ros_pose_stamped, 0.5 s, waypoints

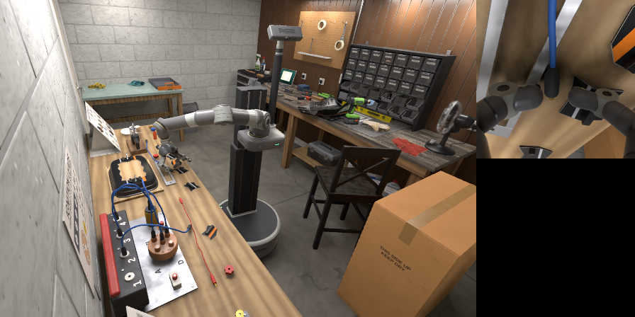R 59 -588 20, 19 11 -98, -51 86 0, 24, tips 0 -25 158, 30 125 157, 0 23 161, -30 125 157. Base. Camera 1424 -745 867, -79 35 -49, 38 92 5
pose: {position: {x: 0.0593, y: -0.5879, z: 0.0200}, orientation: {x: -0.265, y: 0.958, z: 0.030, w: 0.107}}
gripper: {position: 0.0242}
thumb: {thumb_x: 0.0000, thumb_y: -0.0247, thumb_z: 0.1576}
index: {index_x: 0.0303, index_y: 0.1247, index_z: 0.1569}
middle: {middle_x: 0.0000, middle_y: 0.0227, middle_z: 0.1606}
ring: {ring_x: -0.0303, ring_y: 0.1248, ring_z: 0.1569}
base: {forward: 0.0000, left: 0.0000, turn_left: 0.000}

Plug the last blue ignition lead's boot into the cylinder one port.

pose: {position: {x: 0.0553, y: -0.5819, z: 0.0100}, orientation: {x: -0.265, y: 0.958, z: 0.029, w: 0.106}}
gripper: {position: 0.0243}
thumb: {thumb_x: 0.0000, thumb_y: -0.0239, thumb_z: 0.1580}
middle: {middle_x: 0.0000, middle_y: 0.0228, middle_z: 0.1605}
ring: {ring_x: -0.0303, ring_y: 0.1244, ring_z: 0.1570}
base: {forward: -0.0004, left: 0.0000, turn_left: -0.001}
